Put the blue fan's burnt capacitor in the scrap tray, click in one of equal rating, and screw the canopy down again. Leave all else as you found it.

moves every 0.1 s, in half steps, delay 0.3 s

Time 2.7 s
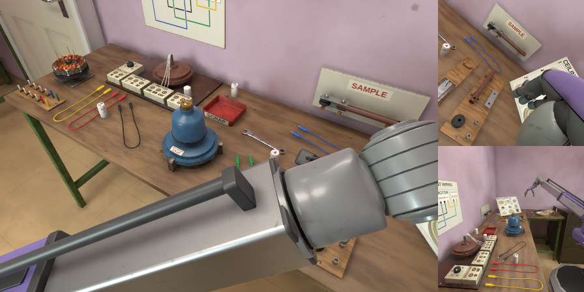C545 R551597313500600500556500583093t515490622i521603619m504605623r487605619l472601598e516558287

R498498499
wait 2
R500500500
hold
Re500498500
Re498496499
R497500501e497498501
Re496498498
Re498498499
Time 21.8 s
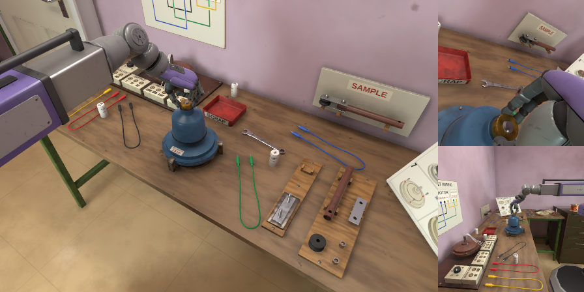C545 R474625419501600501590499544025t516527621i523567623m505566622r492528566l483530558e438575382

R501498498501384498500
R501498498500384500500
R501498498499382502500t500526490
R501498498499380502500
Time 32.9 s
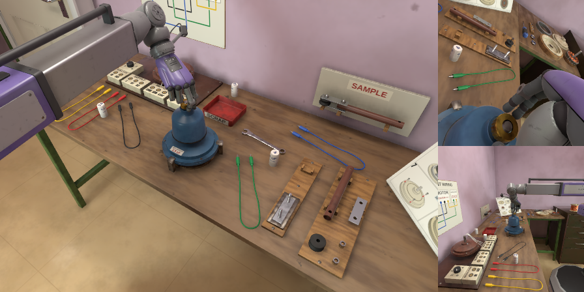C545 R474624419502600503545502411039t515520622i524574623m507574623r491531578l482532570e448574419

hold
hold
Rt500504500i500497500m500497500
Rt500505500i500496500m500496500
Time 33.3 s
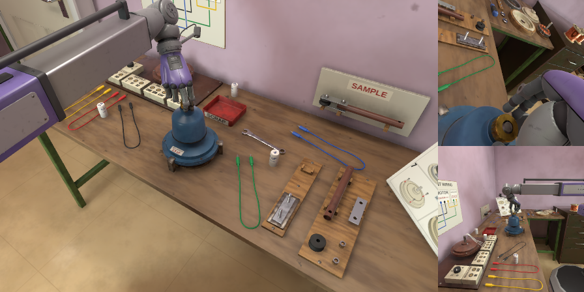C545 R474624419502600502531501405039t515520622i524574623m507574623r491531578l482532570e450574421

Rt500505500m500496500
Rt500505500i500496500m500496500
Rt500500499i500496500m500496500
Ri500496500m500496500
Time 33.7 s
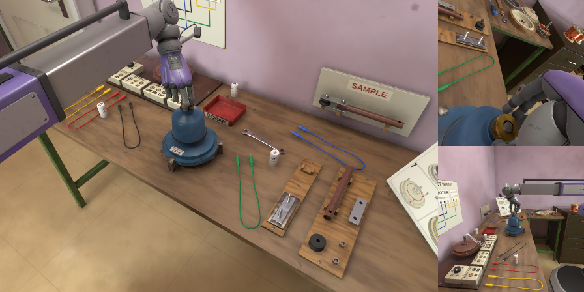C545 R474624419501600502531501405032t515524622i524571623m506571623r491531578l482532570e450574421

Rt500506499i500499500m500499500
Rt502518495i499494499m499494498r500499496l501500498
Rt503529490i498489497m499489495l501499496
Rt504531487i498486496m499486494r500499496l502499496
R500496496500478500500t504530488i498485496m500486494r500499496l502499496
R500496496501440498500m500486495r500499496l502500496
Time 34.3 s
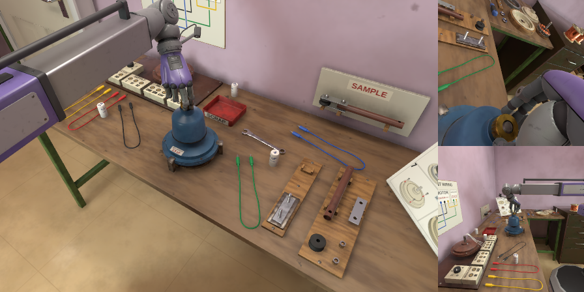C545 R474624419501600502531501405026t515527622i524568623m506568623r491531576l482532568e450574421

R502496496499408497500r500499496l501499496
R502496496499392497500t503529488r500499496l501499496
R502496496499386497500r500499496l500499496
R502496496499382497500
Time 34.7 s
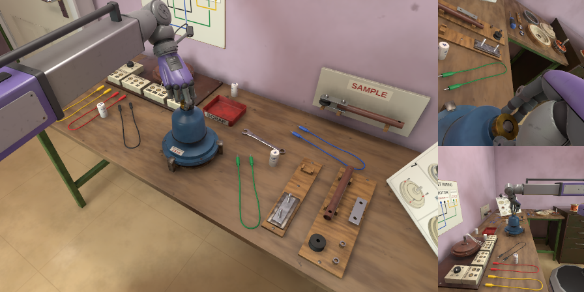C545 R474624419501600502563501422025t516527622i524568623m506567622r492530572l484531563e442574415

R502496496500382496500t502529488r500499496
R501496498500382496500r500500496l500501498
R501496498500382496500
R501496498501382498500r500500496
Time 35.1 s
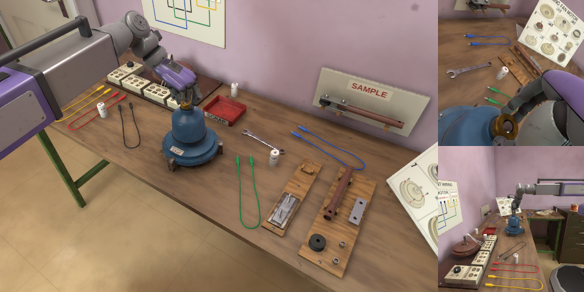C545 R474624419501600501600500493025t516527622i524567623m506567622r492529569l483530559e435574394

R501496498501382498500
R503496499501384498500
R503494499501384498500
R501494498503382499500
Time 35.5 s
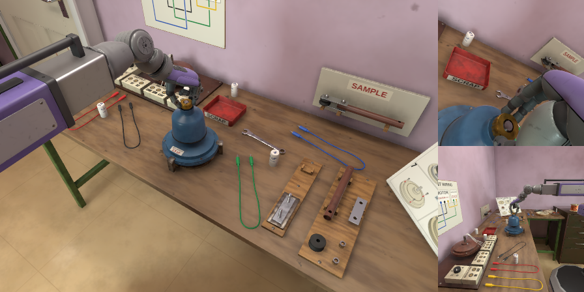C545 R474624419501600500572499569025t515528622i524568623m506568623r492529565l483531557e442574376

R501494498503384499500
R500494500500382500500
R500494500500380500500
R500494500499382502500
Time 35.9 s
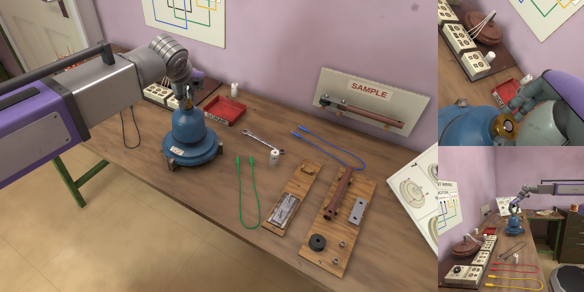C545 R474624419503600501498499600025t515528622i524568623m506568623r492528565l483531556e460574372

R500494500499382502500
R498494499498382499500
R498494499498386499500
R498492499496392500500
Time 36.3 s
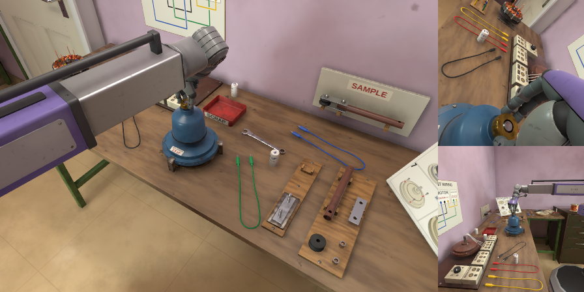C545 R475624419503600502424501565025t515527622i524568623m506567623r492528565l483531556e479574385

R498492499496418500500t501528489m500485494r500501498
R499492497497458501500
hold
hold
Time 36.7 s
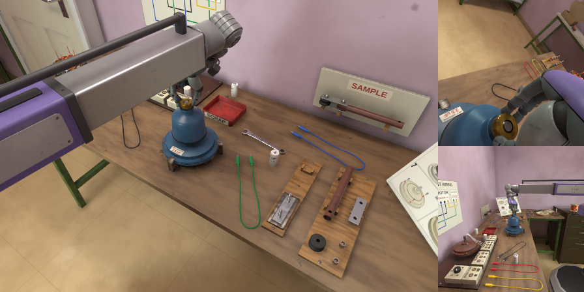C545 R475624419502600502400502499025t515527622i524568623m506567623r492529565l483531556e485573403

R499494497500504500500t501522492i498489497m500489495
R499494497500508500500t500508498i499496499m500496499r500500499
R499494497500514500500t501500500i500501500m500501500r500500501
R498494499502524501500t501500500r500500501
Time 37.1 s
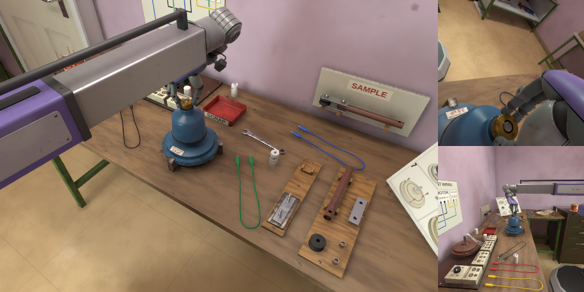C545 R474624419502600502400502494025t515527622i524567623m506567623r492529564l483531556e485573404

R498494499502548501500t501500500i500501500m500501500r500500499
R501498498502572501500t501500499i500501500r500500499
R502498496501594503500t501499499i500503500m500503500
R499500497503608503500t501495499i500506500m500505500r500500503l500500503
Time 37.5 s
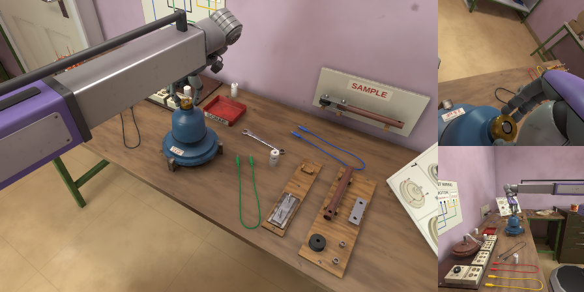C545 R474623419502600502401502514030t514524622i524569623m506569623r492529565l483531557e484573399

R499500497504616502500t500496500r500499505l499500505
R501498498504616502500t500498500r499501509l499501510
R502498496504618502500i500501500l500500506
R499498497504618502500i500499500r499503507l500501507
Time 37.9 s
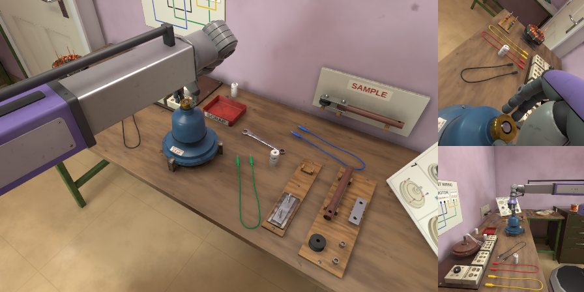C545 R474624419501600501435500576038t515521622i524574623m506573623r492529568l483531559e477574382

R500500496503618499500r500501503l500501502
R499500497503618499500r500501503l500501502
R499498497503618499500l500501502
R498498499503616499500l500500504
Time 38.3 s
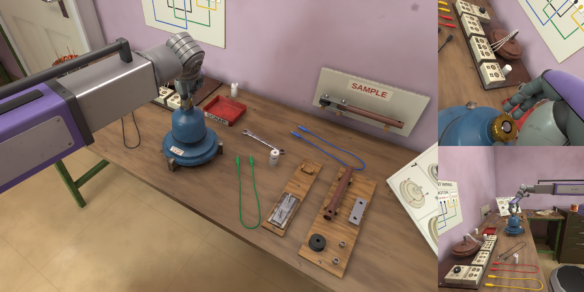C545 R475624419500600501513499599039t515520622i524574623m506574623r491531576l482532567e458574372

R500498500503618499500l500500503
R500498500503618499500
R503498499501618498500
R503498499500618500500
